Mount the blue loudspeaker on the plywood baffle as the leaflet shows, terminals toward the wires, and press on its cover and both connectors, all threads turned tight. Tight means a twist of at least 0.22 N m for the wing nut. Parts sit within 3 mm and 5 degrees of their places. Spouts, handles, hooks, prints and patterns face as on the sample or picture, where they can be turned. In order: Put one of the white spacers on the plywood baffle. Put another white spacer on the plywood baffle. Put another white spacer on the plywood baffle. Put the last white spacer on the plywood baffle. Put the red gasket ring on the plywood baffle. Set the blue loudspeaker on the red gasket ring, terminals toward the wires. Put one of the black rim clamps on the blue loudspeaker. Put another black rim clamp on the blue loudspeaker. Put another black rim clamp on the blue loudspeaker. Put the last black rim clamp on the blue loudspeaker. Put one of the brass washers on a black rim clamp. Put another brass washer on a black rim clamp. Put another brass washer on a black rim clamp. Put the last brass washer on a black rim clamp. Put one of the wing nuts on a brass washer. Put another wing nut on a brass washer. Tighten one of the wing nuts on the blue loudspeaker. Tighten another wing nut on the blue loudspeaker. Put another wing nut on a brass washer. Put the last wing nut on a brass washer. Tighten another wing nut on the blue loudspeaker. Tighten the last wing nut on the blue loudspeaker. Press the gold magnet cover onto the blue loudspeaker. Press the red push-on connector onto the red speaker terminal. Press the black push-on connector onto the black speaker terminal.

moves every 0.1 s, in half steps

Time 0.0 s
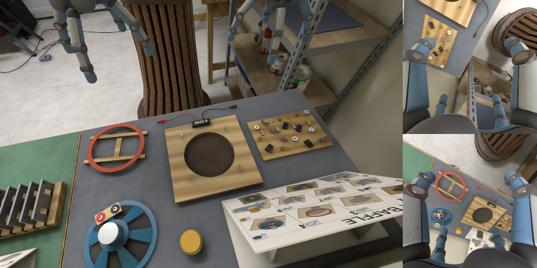C556 R436571365500600500600500492196t500390679i609500679m500609679r391500679e349506423 L547583394500600500400500509196t500610679i610500679m500390679r390500679e560511498

R497498504 L497498504
Ri503500499r497500499
Ri513500494r487500494
Ri523500489r477500489
Ri526500486r474500486
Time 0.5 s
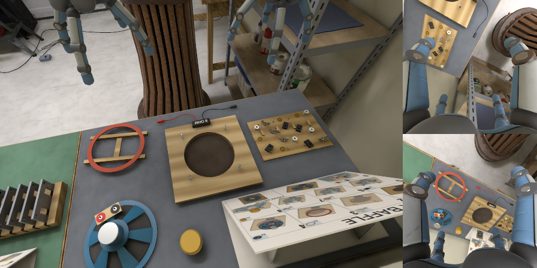C556 R436571365500600500600500492196t500390679i626500672m500609679r374500672e349506423 L546583394500600500400500509196t500610679i610500679m500390679r390500679e560511498

Ri522500486r478500486
Ri515500489r485500489
hold
Ri504500496r496500496
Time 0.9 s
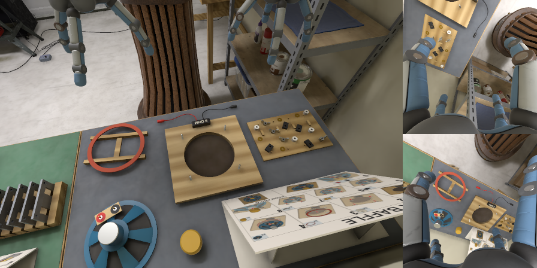C556 R436571365500600500600500492196t500390679i644500659m500609679r356500659e349506423 L547583394500600500400500508196t500610679i610500679m500390679r390500679e560511498

Rt500501500 Lt500499500i499500500m500501500r501500500
R493502495t500506500m500494500 L491498507t500494500i494500500m500506500r506500500
R483508483t500511500m500489500 L478500512t500488500i488500500m500512500r512500500
R471518467t500511500m500489500 L460502522t500489500i488500500m500512500r512500500
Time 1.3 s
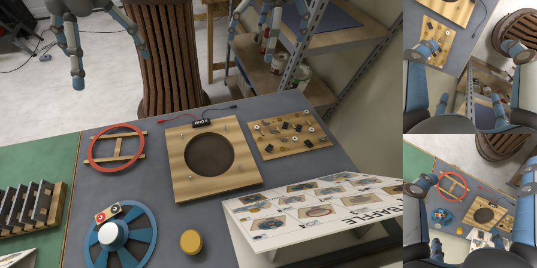C556 R434573362500600500600500492182t500399679i642500661m500601679r358500661e348506423 L544583395500600500400500508182t500600679i601500679m500399679r400500679e559512498

R460526450t500509500m500489500 L442504531t500491500i489500500m500511500r511500500
R450536439t500506500m500489500 L435504536t500495500i489500500m500511500r511500500e485508518
R445544432t500505500m500489500 L435504536t500495500i489500500m500511500r511500500e489506516
R447544432t500505500m500489500 L448504530t500494500i489500500m500511500r511500500e490506510
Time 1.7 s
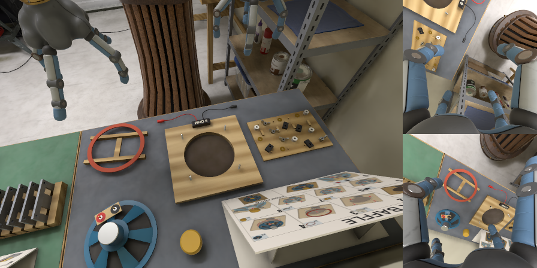C556 R423582348500600501600500492161t500408679i642500662m500588679r358500662e348503420 L530584402500600500400500508160t500592679i587500679m500413679r413500679e556513504

R455540442t500507500m500489500 L464504520t500493500i489500500m500511500r511500500
R465532457496500499500t500508500m500489500 L482502513t500492500i489500500m500511500r511500500
R476522472t500508500m500489500 Lt500492500i488500500m500512500r512500500
R486510485t500508500m500489500 Lt500491500i488500500m500512500r512500500
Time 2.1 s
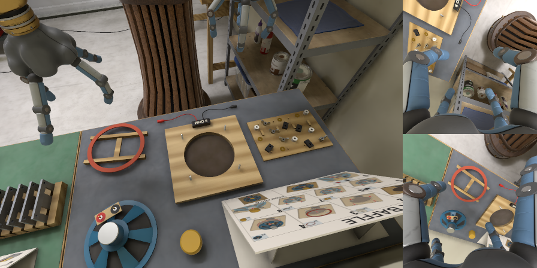C556 R416589338500600500600500492138t500417679i642500662m500574679r358500662e349501417 L527585404500600500400500508136t500582679i573500679m500427679r427500679e555514505

R494502497t500508500m500489500 L497498504t500491500i488500500m500512500r512500500
Rt500508500m500488500 Lt500491500i488500500m500512500r512500500
Rt500508500m500488500 Lt500491500i488500500m500512500r512500500
Rt500508500m500488500 Lt500490500i488500500m500512500r512500500
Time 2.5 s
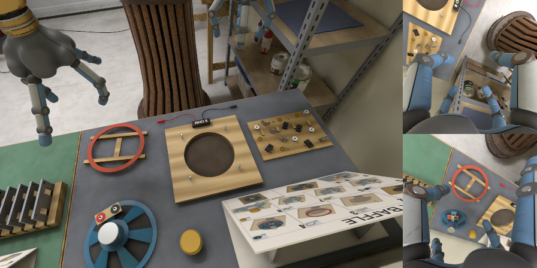C556 R416589338500600500600500492114t500428679i642500662m500561679r358500662e349501417 L527585405500600500400500508110t500571679i559500679m500441679r441500679e555514505

Rt500511500m500487500 Lt500488500i488500500m500512500r512500500
Rt500512500m500487500 Lt500488500i487500500m500513500r513500500
R497498504t500512500m500487500 L497496504t500488500i487500500m500513500r513500500
R495496505t500513500m500487500 Lt500487500i487500500m500513500r513500500
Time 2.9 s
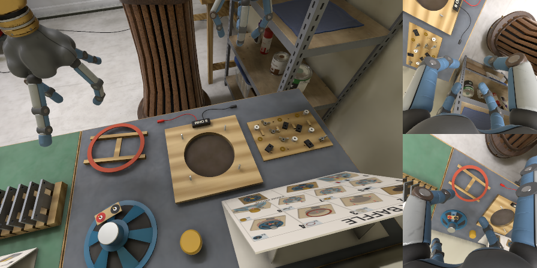C556 R416589338500600500600500492084t500442679i642500662m500545679r358500662e349501417 L526585405500600500400500508080t500555679i544500679m500456679r456500679e555514505

Rt500513499m500487499 Lt500487500i487500500m500513500r513500500
Rt500513499m500487499 L497498504t500487500i487500500m500513500r513500500
Rt500513500m500487500 Lt500487500i487500500m500513500r513500500
Rt500512500m500488500 Lt500487499i488500499m500512499r512500499
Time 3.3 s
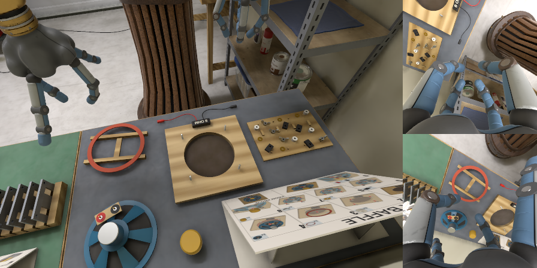C556 R416589338500600500600500492052t500459679i642500662m500530679r358500662e349501417 L526585405500600500400500508048t500539679i529500680m500471680r471500680e555514505

Rt500512500m500493500 Lt500487499i493500499m500507499r507500499
Rt500512500m500494500 Lt500487499i495500499m500505499r505500499e492506497
Rt500512500m500496500 Lt500496500i497500499m500503499r503500499e471520503
Rt500502499m500495498 Lt500490494i480500490m500520490r520500490e452532506
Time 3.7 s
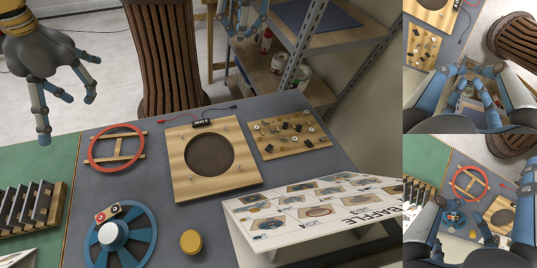C556 R416589338500600500600500492030t500474679i642500662m500523679r358500662e349501417 L527585405499600500400499508029t500526678i522500678m500478678r478500678e552516506

Rt500511494i502500498m500480490r498500498 Lt500498500i499500500m500501500r501500500e444534505
Rt500504500i504500496m500499500r496500496 Lt500494498i493500497m500507497r507500497e445532503
Rt500508497i503500497m500490495r497500497 Lt500485492i481500487m500519487r519500487e445530499
Rt500517491i501500499m500478485r499500499 Lt500501502i506500503m500494503r494500503e445528499
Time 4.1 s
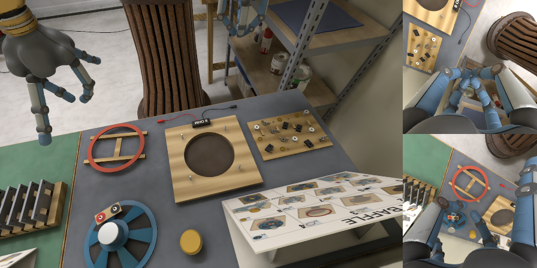C556 R416589338500600500600500492012t500481676i640500663m500512674r360500663e349501417 L526585405499600500400499509006t500515673i509501672m500490672r491501672e540523508

Rt500499502i506500495m500507503r494500495 Lt500501501i500499500m500501500r500499500e446526497
Rt500500501i505500496m500501501r495500496 Lt500509505i512499506m500489506r488499506e448526495
Rt500491506m500518509 Lt500503503e448524493
Ri503500497r497500497 Li508500504r492500504e449522491
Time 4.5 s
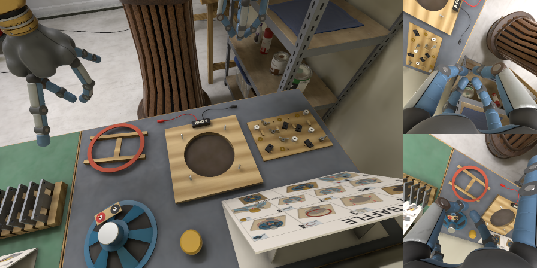C556 R416589338500600500600500492015t500481677i644500659m500515676r356500659e349501417 L526585405499600500400499509023t500523679i520500678m500480678r480500678e529528509

Le449518489
Le451518490
Lm500499500e453516488
Le455514488
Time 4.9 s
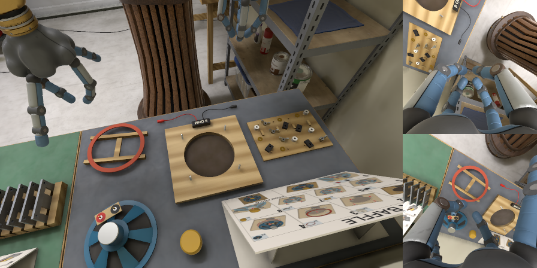C556 R416589338500600500600500492024t500478679i646500658m500522678r354500658e349501417 L526585405499600500400499509025t500522679i522500679m500478679r478500679e519531508

Le458514487
Le460512487
Le462510485
Le464510486
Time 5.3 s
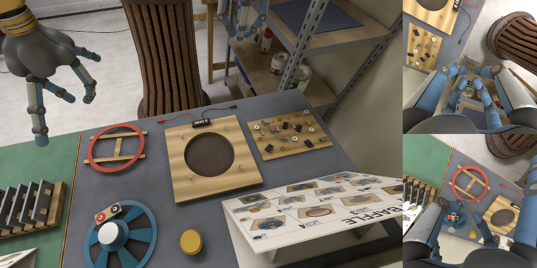C556 R416589338500600500600500492024t500478679i646500658m500522678r354500658e349501417 L526585405500600500400500509025t500522679i522500679m500478679r478500679e510533506

Le466510486
Le468508486
Le470506485
Le472506487
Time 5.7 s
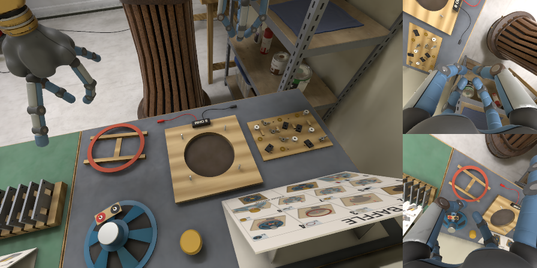C556 R416589338500600500600500492024t500478679i646500658m500522678r354500658e349501417 L526585405500600500400500509025t500522679i522500679m500478679r478500679e504535505

Le474504487
Le474504485
Le476504486
Le478504486
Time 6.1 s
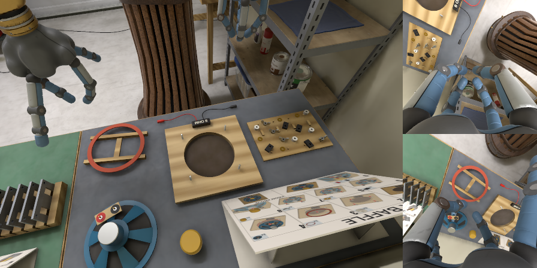C556 R416589338500600500600500492024t500478679i646500658m500522678r354500658e349501417 L526585405500600500400500508025t500522679i522500679m500478679r478500679e498535503

Le480504486
Le480504486
Le480502486
hold
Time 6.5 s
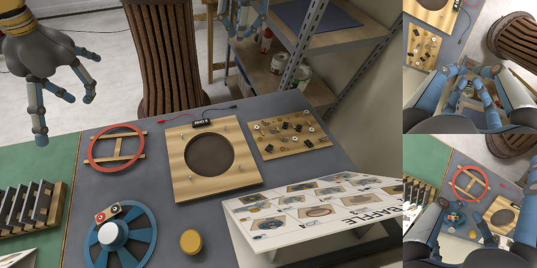C556 R416588338500600500600500492024t500478679i646500658m500522678r354500658e349501417 L526585405500600500400500508025t500522679i522500679m500478679r478500679e494536502

L500498502e490502490
hold
hold
hold
R500498502
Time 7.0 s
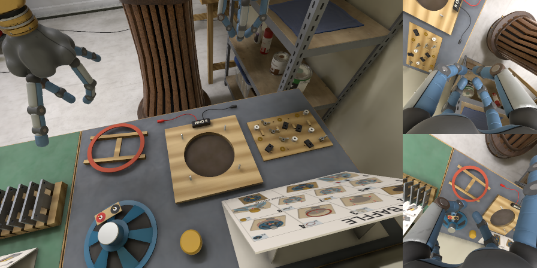C556 R416589338500600500600500492024t500478679i646500658m500522678r354500658e349501417 L526585405500600500400500508025t500522679i522500679m500478679r478500679e492536501

Re517512507
Re527526519
Re531528522
Re529526521
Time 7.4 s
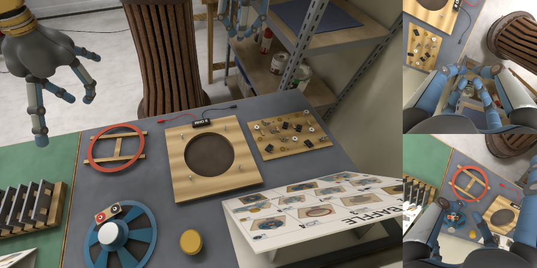C556 R416588338500600500600500492024t500478679i646500658m500522678r354500658e353506421 L526585405500600500400500508025t500522679i522500679m500478679r478500679e492536501

Re531524520
Re531522518
Re531520518
Re532518516
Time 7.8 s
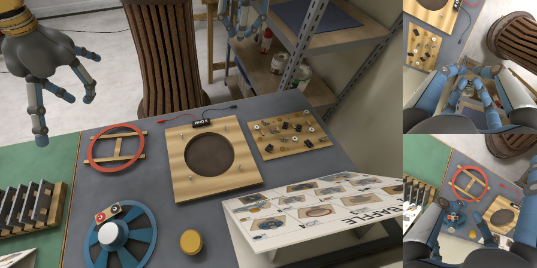C556 R416588338501600500600499492024t500478679i646500658m500522678r354500658e359511426 L526585405500600500400500508025t500522679i522500679m500478679r478500679e492536501

Re534514516
R497500504e534512514
Re532512514
Re531512511
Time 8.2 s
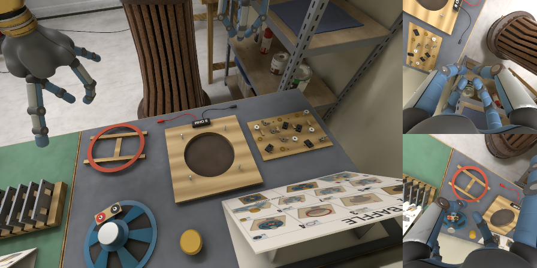C556 R416589338501600500600499492024t500478679i646500658m500522678r354500658e366515431 L526585405500600500400500508025t500522679i522500679m500478679r478500679e492536501

Re531510509
Re531506509
Re531506507
Re531506507
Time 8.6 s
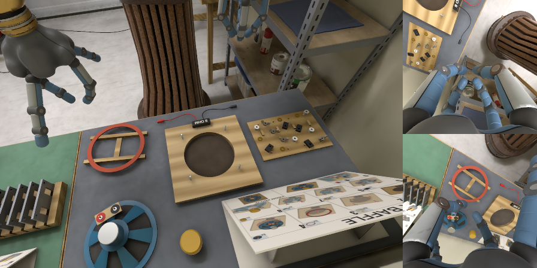C556 R416589338501600500600499492024t500478679i646500658m500522678r354500658e372517434 L526585405500600500400500508025t500522679i522500679m500478679r478500679e492536501

Re531504507
Re530502505
hold
hold
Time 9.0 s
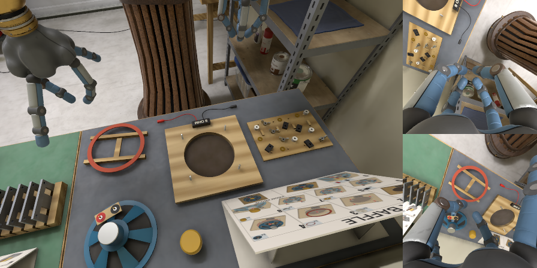C556 R416589338500600500600500492024t500478679i646500658m500522678r354500658e377519436 L527585405500600500400500508025t500522679i522500679m500478679r478500679e492536501

hold
R496500501e509500497 L498500502
R497510504e509508497 L498508502e501512496
R499524504e503522494 L497522504e501526496
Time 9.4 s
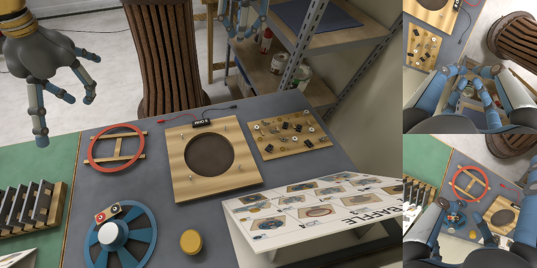C556 R416590338500600500600500492024t500478679i646500658m500522678r354500658e378520436 L526586405500600500400500508025t500522679i522500679m500478679r478500679e493537501

R498534502e501532494 L497536504e498538498
R498544502e501536494 L498546502e498540498
R498548502e501536494 L498548502e500540498
R498542502e501536494 L497540504e500540498
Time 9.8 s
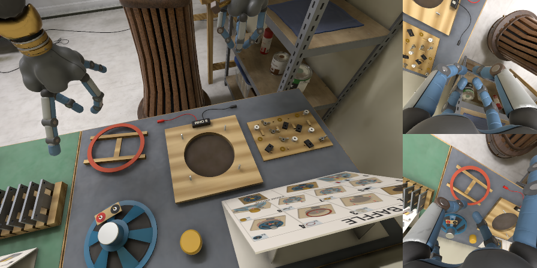C556 R416600338500600500600500492024t500478679i646500658m500522678r354500658e378528436 L526596405500600500400500508025t500522679i522500679m500478679r478500679e492545501

R497536504e501536494 L499536504e501540496
R497534504e501536494 L499536504e499540496
R499536504e503536494 L498538502e499540496
R500536502e503536494 L498538502e501540496
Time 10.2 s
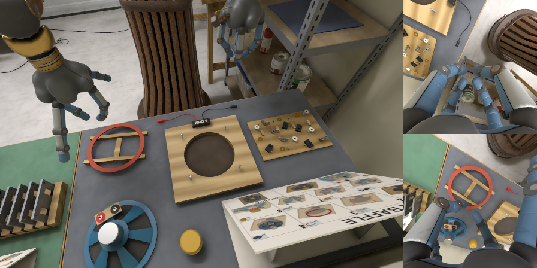C556 R416608338500600500600500492024t500478679i646500658m500522678r354500658e378537436 L526605405500600500400500508025t500522679i522500679m500478679r478500679e492554501

R498538502e501536494 L498536502e501540496
R497538504e501536494 L498536502e501540496
R497536504e501536494 L498536502e499540496
R497534504e501536494 L497536504e499540496
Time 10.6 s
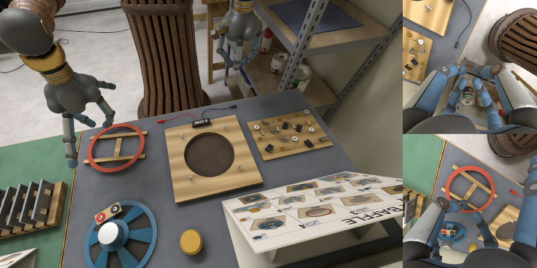C556 R416617338500600500600500492024t500478679i646500658m500522678r354500658e378546436 L526614405500600500400500508025t500522679i522500679m500478679r478500679e492563501

R498534502500500500500e501536494 L499534504e501540496
R500528502e501536494 L500528502e501540494
R500516502e501528494 L498516502e499532492
hold
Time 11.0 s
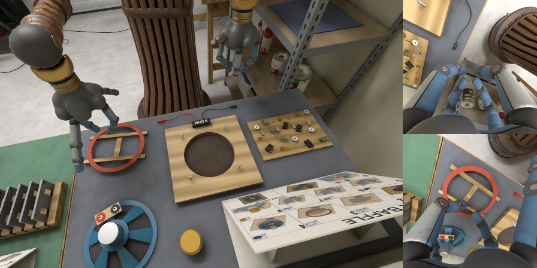C556 R416624338500600500600500492024t500478679i646500658m500522678r354500658e378554436 L526620405500600500400500508025t500522679i522500679m500478679r478500679e492571501

hold
hold
hold
hold
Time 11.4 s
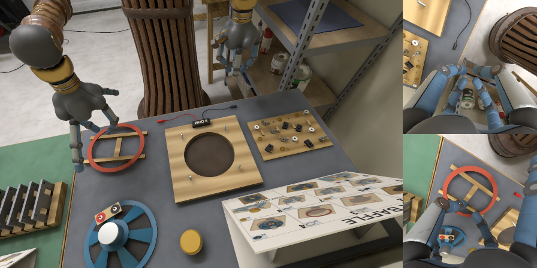C556 R416624338500600500600500492024t500478679i646500658m500522678r354500658e378554436 L526620405500600500400500508025t500522679i522500679m500478679r478500679e492571501

R497500504
R493500505 L496500501 B501500501
R491500507500502500500 L493498503 B502501503
R486498508 L491498503500502500500 B503501504
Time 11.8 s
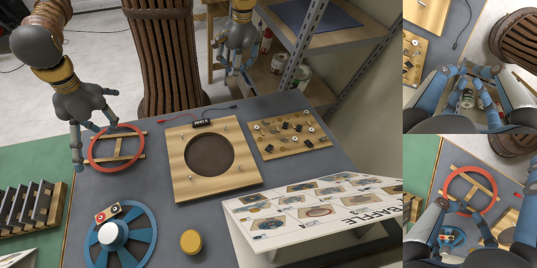C556 R416624338500600500600500492024t500478679i646500658m500522678r354500658e378554436 L526620405500600500400500508025t500522679i522500679m500478679r478500679e492571501

R484498511500502500500 L489500502500504500500 B504501505
R479500515500504500500 L485500503 B505501507
R474500518500504500500 L483498505498502500500 B506502509
R472498519500504500500 L481498505498504500500 B507503510
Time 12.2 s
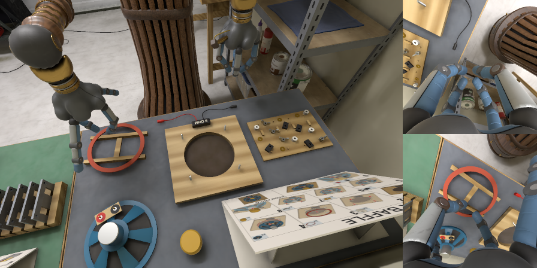C556 R416624338500600500600500492024t500478679i646500658m500522678r354500658e378557437 L526620405500600500400500508025t500522679i522500679m500478679r478500679e493571502

R469498522500504500500 L479498504500506500500 B508503510
R467500524500504500500 L477500503500506500500 B509503512
R462500525500506500500 L472500504500506500500 B510503513
R459500528500506500500 L472498506500506500500 B511503515
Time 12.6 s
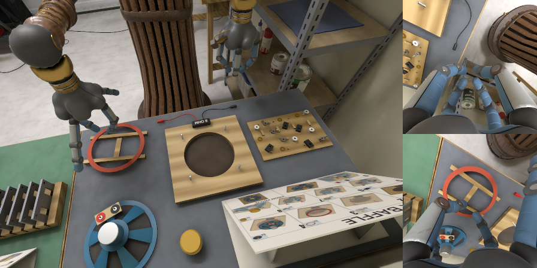C556 R415624339500600499600500491024t500478679i646500658m500522678r354500658e379560437 L526620405500600500400500509025t500522679i522500679m500478679r478500679e494571502

R454500530500506500500 L470498505500506500500 B511503516
R453500532502506500500 L468498506500506500500 B512504516
R452500535502506501500 L467498506500506500500 B513504517
R449498534499508502500 L465500505500506500500 B513504518
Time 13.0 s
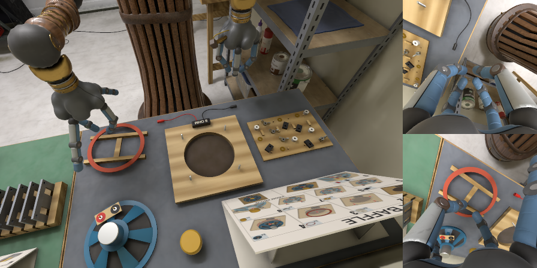C556 R415624339501600500600499492024t500478679i646500658m500522678r354500658e380564437 L526620405501600500400501508025t500522679i522500679m500478679r478500679e496570503

R448500535499508502500 L465500506500508500500 B514505519
R447500538502508501500 L464498508500508500500 B515505520
R446500537502508501500 L463500505499508502500 B515505520
R443500538500508500500 L463500504499508502500 B515505521
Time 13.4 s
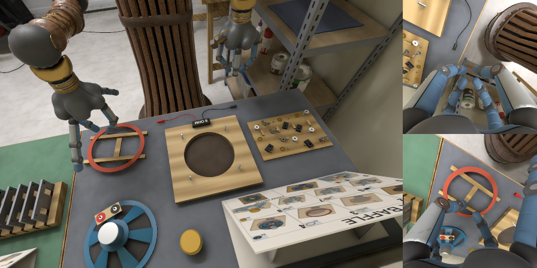C556 R415624339501600499600499492024t500478679i646500658m500522678r354500658e383568437 L526620405500600500400500509025t500522679i522500679m500478679r478500679e498570503

R441500540500508500500 L461498507500508500500 B515505521
R442500540501508503500 L460498509500508500500 B515505521
R441498539501510503500 L458500507500510500500 B516505521
R440498540500510500500 L461500505500510500500 B516505522
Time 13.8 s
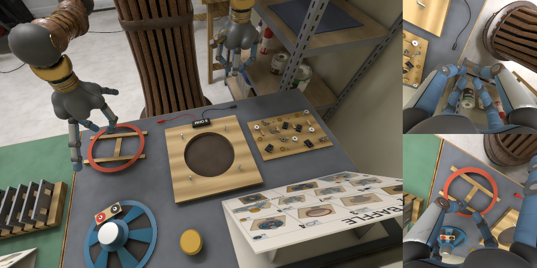C556 R415623339500600499600500491024t500478679i646500658m500522678r354500658e387570438 L526620405501600500400501509025t500522679i522500679m500478679r478500679e500569504

R441500540500508500500 L461500505500508500500 B516505522
R442502540502508501500 L460498506499508502500 B516505522
R443500540502508501500 L461498508499508502500 B515505521
R443498539502508501500 L463500506500508500500 B515505521
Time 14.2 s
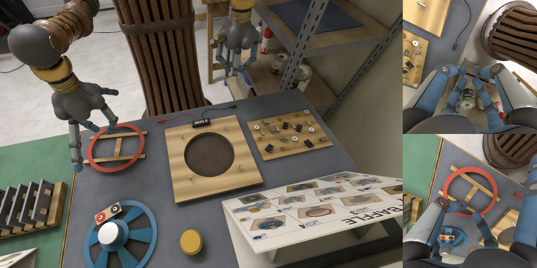C556 R415624339501600500600499492024t500478679i646500658m500522678r354500658e391572439 L526620405500600500400500508025t500522679i522500679m500478679r478500679e501568505

R443498540499508502500 L464500508500508500500 B515505520
R446500537499508502500 L462500507500508500500 B515505520
R448500535502508501500 L465498506500508500500 B514505519
R450500534502508501500 L466498506502508501500 B513504519
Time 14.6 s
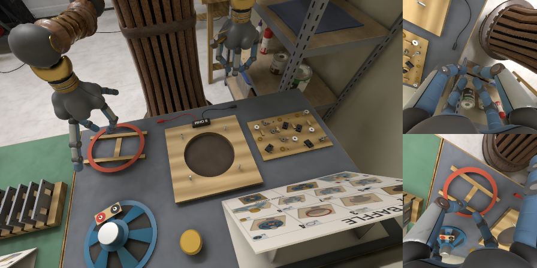C556 R415624339500600500600500492024t500478679i646500658m500522678r354500658e395572440 L526620405501600500400501509025t500522679i522500679m500478679r478500679e503567505

R452500534500508500500 L468500506502508501500 B513504518
R454498533500506500500 L468500506499508502500 B513504517
R456498531502506501500 L471498505499506502500 B512504516
R460500529502506501500 L473500504500504500500e509498508 B511503515
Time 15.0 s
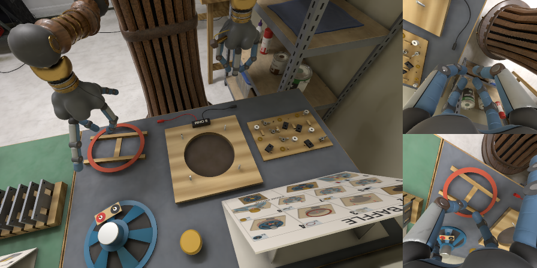C556 R415624339500600500600500492024t500478679i646500658m500522678r354500658e399572440 L526620405500600500400500508025t500522679i522500679m500478679r478500679e505566506

R463500526499506502500 L475500505500506500500 B510503514
R464500524499506502500 L477498506500506500500 B509503513
R468498521500504500500 L478498504500504500500 B508503511
R473498520500504500500 L480500503500504500500 B508502510
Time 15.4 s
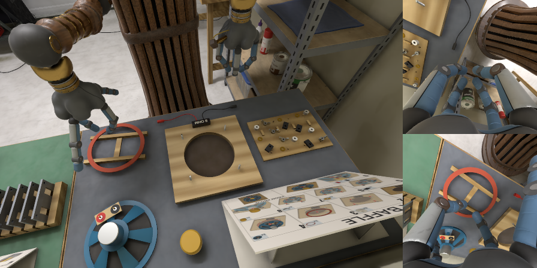C556 R415624339500600500600500492024t500478679i646500658m500522678r354500658e402571441 L526620405500600500400500509025t500522679i522500679m500478679r478500679e507566506

R475498517500504500500 L483500503 B507502509
R479500514 L486500502499502502500 B506502508
R483500512502502501500 L489498504499504502500 B504502506
R487498510 L492498504 B503501505
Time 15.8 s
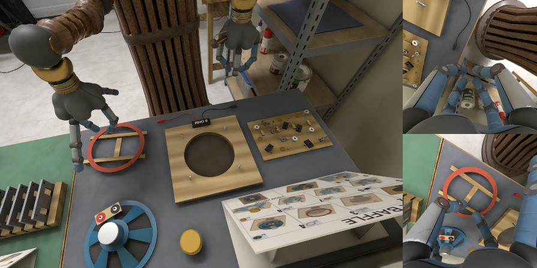C556 R415624339500600500600500492024t500478679i646500658m500522678r354500658e404570441 L526620405500600500400500509025t500522679i522500679m500478679r478500679e508565506

R491498508500502500500 L495500504 B502500503
R493500505 L496500502 B502500502
R496500502
hold
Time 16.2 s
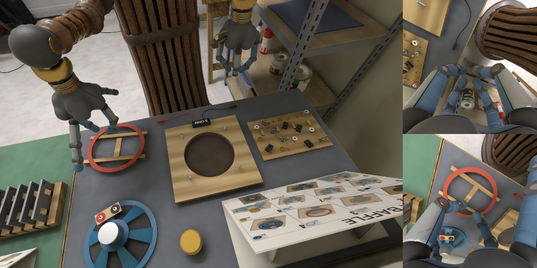C556 R415624339500600500600500492024t500478679i646500658m500522678r354500658e404570441 L526620405500600500400500508025t500522679i522500679m500478679r478500679e508565506

hold
hold
E499500
E486500
E460499
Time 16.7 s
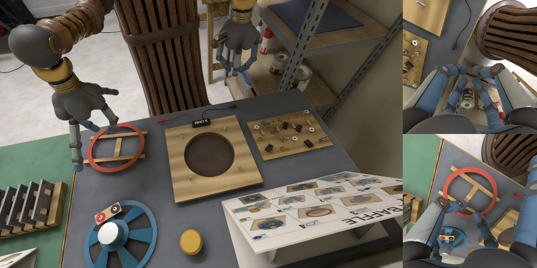C556 R415624339500600500600500492024t500478679i646500658m500522678r354500658e404570441 L526620405500600500400500508025t500522679i522500679m500478679r478500679e508565506

E434499
E422499
E433499
hold
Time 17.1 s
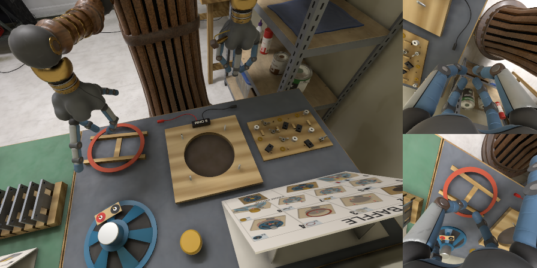C556 R415624339500600500600500492024t500478679i646500658m500522678r354500658e404570441 L526620405500600500400500508025t500522679i522500679m500478679r478500679e508565506

hold
hold
hold
hold
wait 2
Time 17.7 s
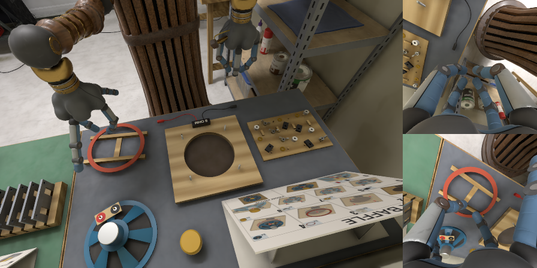C556 R415624339500600500600500492024t500478679i646500658m500522678r354500658e404570441 L526620405500600500400500508025t500522679i522500679m500478679r478500679e508565506

R484502504 L512498489500504500500
R467506505 L526498470500510500500
R448514505500502500500 L540500450500518500500
R433518507500504500500 L555500435500524500500
